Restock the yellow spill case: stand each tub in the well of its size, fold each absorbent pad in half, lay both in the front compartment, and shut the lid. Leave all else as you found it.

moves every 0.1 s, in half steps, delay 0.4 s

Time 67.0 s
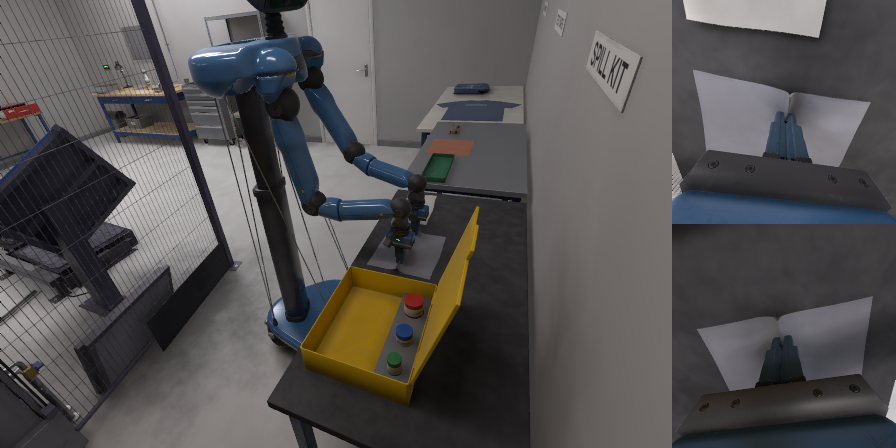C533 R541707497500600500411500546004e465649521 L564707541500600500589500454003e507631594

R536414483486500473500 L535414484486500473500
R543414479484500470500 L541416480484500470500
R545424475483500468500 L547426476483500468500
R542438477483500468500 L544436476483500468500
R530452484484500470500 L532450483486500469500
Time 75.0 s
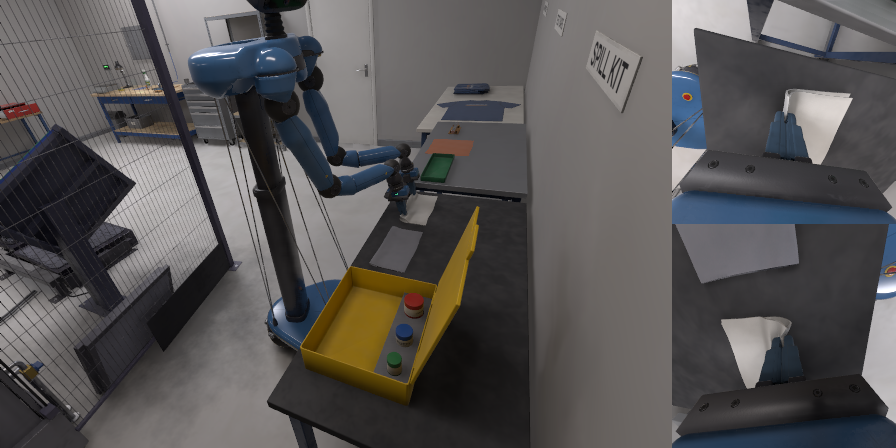C533 R559707581522597490411524539004e479644543 L579707627522597491589476462003e486648632

R538418482498500497500 L539418483500500496500
R541406482497500490500 L542408481497500490500
R539404483492500484500 L538404482492500484500
R535402484490500480500 L533400485490502480500
R531400486489500478500 L531400486489502478500
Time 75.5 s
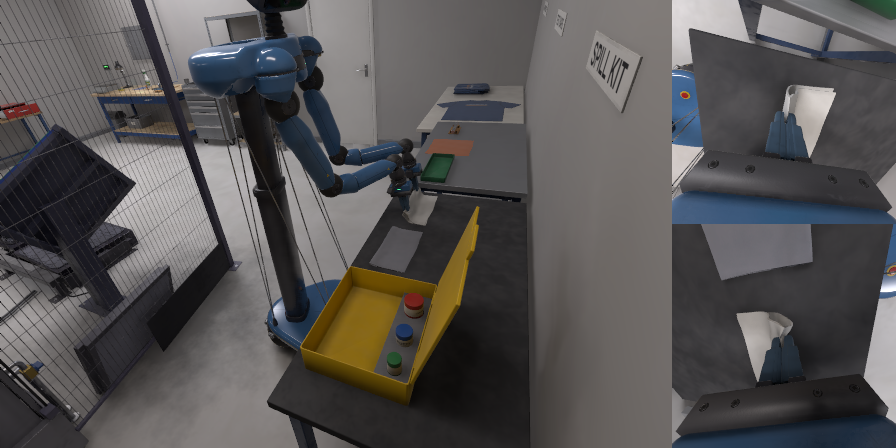C533 R564696579523597490411525539004e483642544 L584696625523597490589475462003e492646631

R529400487489502478500 L531400486489500478500
R528406488489500478500 L528406488489500478500
R524426490492500484500 L524426490491500482500
R516452492495500489500 L516452492495500489500
R508476498 L509474495499500494500
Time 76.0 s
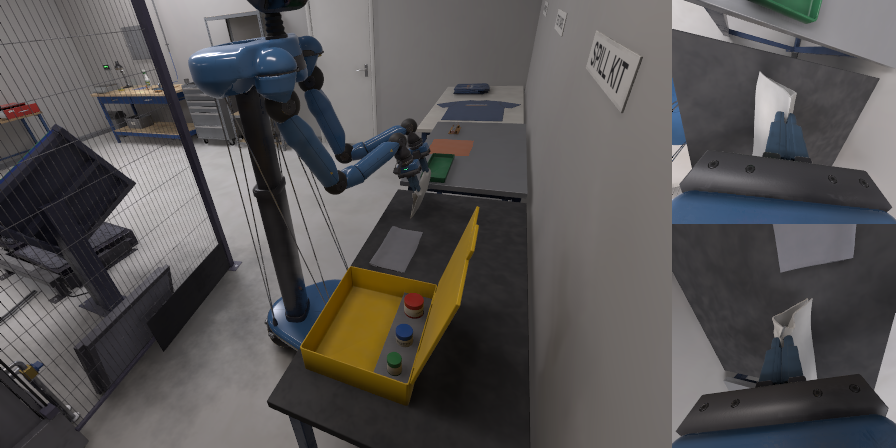C533 R574669574539591483417542536004e487640546 L594669620538591483583458464003e498645631

R502492499
R500498500
hold
hold
hold
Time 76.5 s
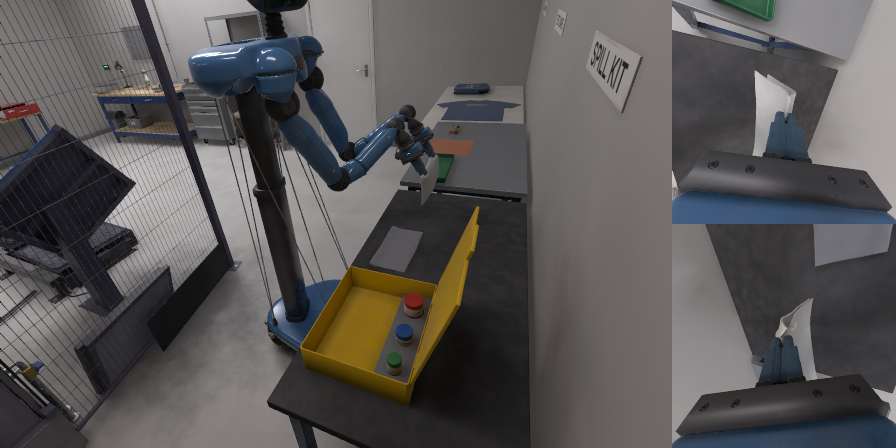C533 R579655572548585479422552534004e488639547 L599655618548585479578447466003e501644631

hold
B499497495
B497490483
R498498497 L499498498 B495481468
B492473455
